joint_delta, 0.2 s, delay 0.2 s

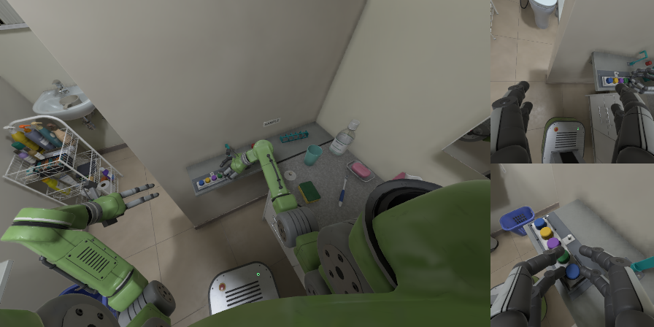R joints 2 -15 68 42 71 -94 49, 575 -46 954, 28 65 -70, 91 -41 -1, 21, tips 18 -18 147, 18 18 147, -18 18 146, -18 -18 146. L joints 34 -17 40 117 151 151 -155, 448 288 1077, 55 -25 -80, 8 -94 34, 126, tips 18 74 147, 18 -74 147, -18 -74 147, -18 74 147. Torso joints 783. Base. Head -16 53. Camera 104 -20 1622, 58 -17 -80, -28 -96 0

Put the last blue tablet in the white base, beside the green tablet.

R499491514507496490511533t500484500i500516500m500517500r500483500
